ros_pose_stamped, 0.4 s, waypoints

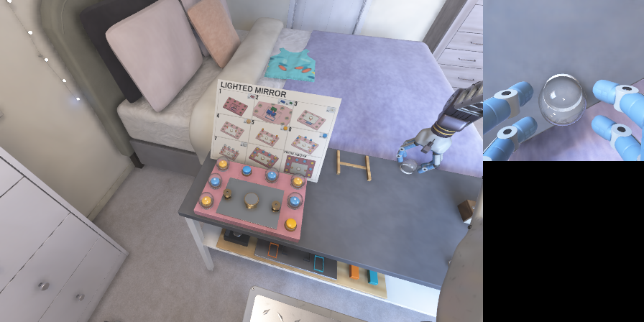R 926 -256 46, 0 0 -100, 51 86 0, 52, tips 19 -34 146, 18 34 146, -18 35 147, -18 -34 147. Base. Camera 247 211 672, 62 18 -76, 28 -96 0
pose: {position: {x: 0.9264, y: -0.2559, z: 0.0457}, orientation: {x: -0.265, y: -0.964, z: -0.002, w: 0.001}}
gripper: {position: 0.0523}
thumb: {thumb_x: 0.0186, thumb_y: -0.0339, thumb_z: 0.1463}
index: {index_x: 0.0184, index_y: 0.0343, index_z: 0.1463}
middle: {middle_x: -0.0184, middle_y: 0.0346, middle_z: 0.1466}
ring: {ring_x: -0.0184, ring_y: -0.0338, ring_z: 0.1467}
base: {forward: 0.0000, left: 0.0000, turn_left: 0.000}

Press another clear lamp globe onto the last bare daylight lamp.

pose: {position: {x: 0.9265, y: -0.2559, z: 0.0319}, orientation: {x: -0.265, y: -0.964, z: -0.002, w: 0.000}}
gripper: {position: 0.0251}
thumb: {thumb_x: 0.0186, thumb_y: -0.0235, thumb_z: 0.1453}
index: {index_x: 0.0184, index_y: 0.0219, index_z: 0.1454}
middle: {middle_x: -0.0184, middle_y: 0.0208, middle_z: 0.1452}
ring: {ring_x: -0.0184, ring_y: -0.0202, ring_z: 0.1453}
base: {forward: 0.0000, left: -0.0001, turn_left: 0.000}
